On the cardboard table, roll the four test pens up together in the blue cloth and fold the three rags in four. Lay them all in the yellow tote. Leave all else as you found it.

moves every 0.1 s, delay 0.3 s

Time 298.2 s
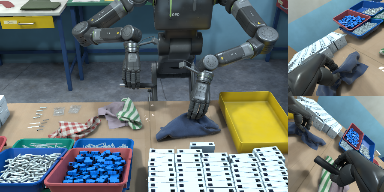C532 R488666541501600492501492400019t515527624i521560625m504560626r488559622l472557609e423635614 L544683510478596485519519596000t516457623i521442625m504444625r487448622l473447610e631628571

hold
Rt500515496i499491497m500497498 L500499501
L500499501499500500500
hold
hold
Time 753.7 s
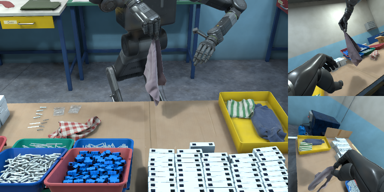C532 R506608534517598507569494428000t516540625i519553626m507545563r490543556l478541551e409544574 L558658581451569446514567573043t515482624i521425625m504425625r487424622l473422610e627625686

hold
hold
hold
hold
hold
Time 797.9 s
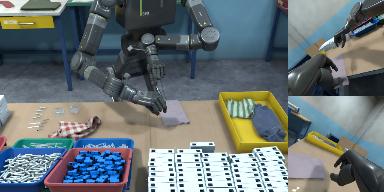C532 R513682513551586499583450475010t515529624i515564625m507544574r490540566l478539560e425658580 L508682571503592462470537588011t515471625i515436626m506456574r490460566l478461559e578641609

L501498505 B476528445
R502496504 B472533436
B469536430
B469537428
B470536430
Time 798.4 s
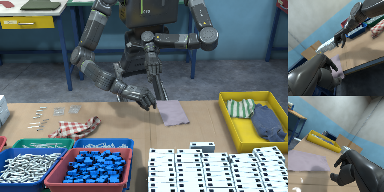C532 R498682526551586492578450463010t515529624i515564625m507544574r490540566l478539560e421658606 L502682585498592462483537591011t515471625i515436626m506456574r490460566l478461559e577642611

B474532439
B479525451
B485517465
R499501498 B492508483
hold
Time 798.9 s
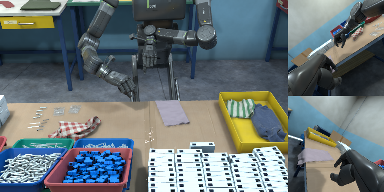C532 R479681552547586479567450445010t515529624i515564625m507544574r490540566l478539560e423658645 L497682608488592463506538592011t515471625i515436626m506456574r490460566l478461559e575642614

hold
hold
hold
hold
hold
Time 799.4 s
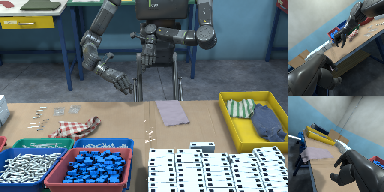C532 R477682553547586479566450444010t515529624i515564625m507544574r490540566l478539560e424658650 L496683608488593464508537593011t515471625i515436626m506456574r490460566l478461559e575642615

hold
hold
Rt500499500i500501500
Rt500493501i500509502m499500507r500500502
Rt500480502i499523502m498507526r499500519l501497507
Rt500468501i502530501m497533546r498513543l500503530
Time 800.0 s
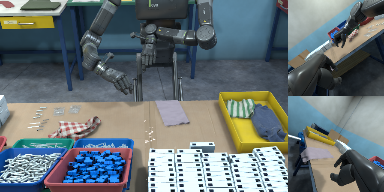C532 R477682553547586479566450444011t515529624i515565625m507544574r490540566l478539560e424658650 L497683608488592464508537593011t515471625i515436626m506456574r490460566l478461559e575642615

Rt500467497i503530497m497555541r496548552l496531547
Rt500478496i506520496m499549522r498561535l494565533
Rm501532504l494556513
Rm501514500r501521499l496531497
Ri501501500r500511498l499512495
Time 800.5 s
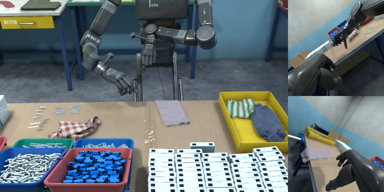C532 R477682553547586479566450444091t515491624i518602625m503592625r487581623l477568608e424658650 L497683608488592464508537593011t515471625i515436626m506456574r490460566l478461559e575642615

Rr500507499l499507497 Li500499500
Lt500505501i500492501m500500505r500500502
Lt500518502i501480502m499498521r499501515l501502506
Lt500531501i503468501m497469545r497485543l501498529
Lt500534497i504471498m496443543r496452552l497472547
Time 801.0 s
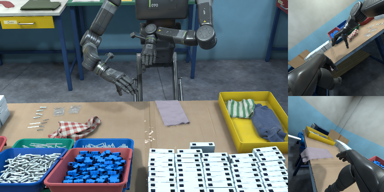C532 R477682553547586479566450444096t515488623i521606624m504606625r487606622l472604602e424658650 L497683608488592464508537593012t515472625i515434626m506456575r490460566l478461559e575642615

Lt500524496i505479496m499442526r498438537l492443538
Lm501471506r500449512l492444515
Lm501487500r501478500l497466497
Lr500490498l500486495
Lr500496499l500491496
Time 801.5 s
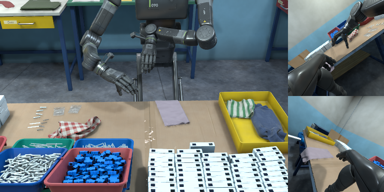C532 R477682553547586479566450444096t515488623i521606624m504606625r487607622l472605602e424658650 L497683608488592464508537593096t515511623i520398625m504398626r487403623l472413609e575642615

Ll500494497
hold
hold
hold
hold
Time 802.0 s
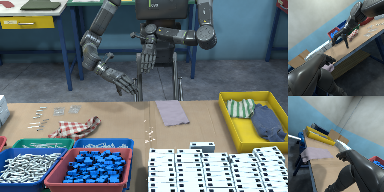C532 R477682553547586479566450444096t515488623i521606624m504606625r487607622l472605602e424658650 L497683608488592464508537593096t515512623i521396625m504394626r487393621l472396602e575642615

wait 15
Re495496499
Re484487497
Re475479495
Re473475493
Re476474492
Re479474491
Re482475491
Re485476491
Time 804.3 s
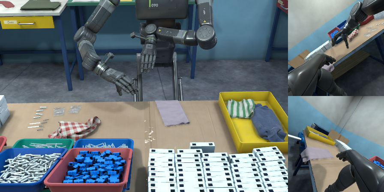C532 R477682553547586479566450444096t515488623i521606624m504606625r487607622l472605602e413648648 L497683608488592464508537593096t515512623i521396625m504394626r487393621l472396602e575642615

Re488477490
Re490478490
Re491479491
Re493481491
Re494482491
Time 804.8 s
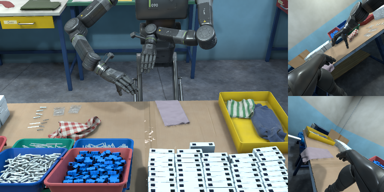C532 R478682553547586479566450444096t515488623i521606624m504606625r487607622l472605602e405636643 L497683608488592464508537593096t515512623i521396625m504394626r487393621l472396602e575642615

Re496482491
Re497483491
Re497484492
Re498485492
R503499504499501499500t500506502i500497501m500497500r500497500l500498502e497489497 L504499500499500501500t500494502i500503501m500503500r500504500l500502501
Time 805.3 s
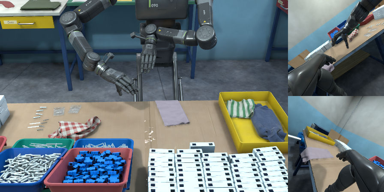C532 R478682553547586479566450444096t515488623i521606624m504606625r487607622l472605602e402626638 L497682608488592464508537593096t515512623i521396625m504394626r487393621l472396602e575641615

R507500517498505496500i500495502m500495500r500495500l500497502e493506516 L516502495495501503500i500505501m500505500r500505500l500503502e522508507
R512502530497509493500t500505501i500495501m500495500e490525536 L529506491490501505500r500505500l500504502e541515514
R514501536495511492500i500498501m500501500r500496500l500497502e492534546 L535507490488501506500m500504499r500503500l500502501e548516519
R513499534495511492500t500505501i500499500m500501500 L534506491488502507500t500498501i500495499m500499500e546513520
R512500532495511492500t501500500m500498500 L532507490489502506500t500501500i500492498m500501500l500498499e542506517
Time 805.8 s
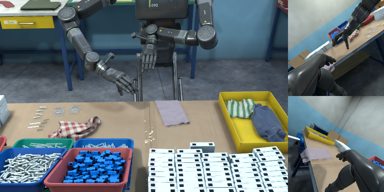C532 R480683559550583474560446441093t515494625i521601626m504602625r487602622l472602604e400627643 L502684606484589458507543590092t515507625i521403627m504398626r488398621l472399604e584645617

R513502532495511492500t500503501i500504499m500499500 L532507489489501506500t500501500i500495498l501500500e537498512
R514504530495511492500t500507501i500503499m500498500 L530507487489501506500t500497501i500498500m500503500l500501500e531493509
R516506528495511491500t500513501i500499500m500497500 L530509485488501507500t500490502i500503501m500504500l500501501e528493508
R518511520494511492500t500511501e550551558 L527513481487502506500t500501500i500501500m501500500e522494507
R522518507491510493500t500493499i500502499m500499500e568553550 L521516476486503505500t500499500i500503501m500501500e513497504
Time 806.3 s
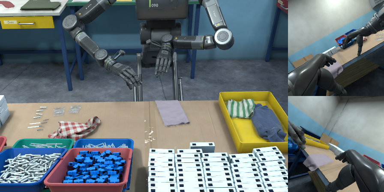C532 R487683575553572456539433437088t515498625i521600626m504601625r487600622l472600605e404647669 L518687600474577442503561579092t515506625i521399625m504400625r488400621l472400605e605646625

R525524496490510493500t500487498i500502499e584550538 L515519472486503503500t500495501i500505501m500501500e503500502
R528528491490510493500e593540527 L512521470487503503500t500490501i500504500m500502500e497503501
R529527489489509494500t500495499e593528515 L510521469487503503500t500492501e492505500
R530528489489509494500 L510521469487503503500t500509498i501495498m500498500e488508500
R530528488490509494500 L510521469486503503500e486513504
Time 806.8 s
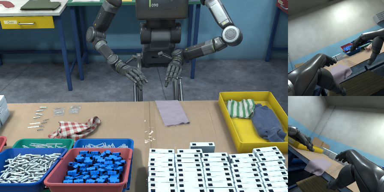C532 R496690577553559439520421442087t515497625i521599626m504599625r487600622l472600605e439671690 L527694588466561428501577564081t515500626i520405627m504402625r488400621l472400605e610645626

R530527488490509494500e564503482 L510521469486503503500e483518510
R524520491492508495500e540500480 L508517476490502502500t500503499
R511510495e517499488 L504508488495500501500
R502502498499501499500
hold
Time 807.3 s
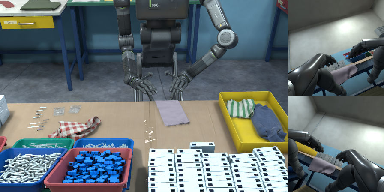C532 R511704571547540421503410456090t515494624i521599626m504599625r487600622l472600605e475675686 L532704572458540419499590544090t515505625i521401625m504401625r488400621l472400605e603652629

hold
hold
hold
hold
hold
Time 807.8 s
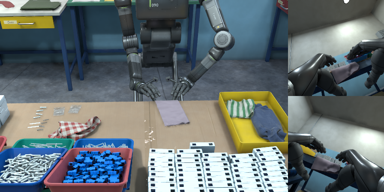C532 R512705570546538419501409458090t515494624i521599626m504599625r487600622l472600605e476675685 L532705571458538417499591542090t515506625i521401625m504401625r488400621l472400605e602652629

R498500500 L499500499
hold
L499500499
R500500499
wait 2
R501496491500499500500e494502491 L498499489500502500500
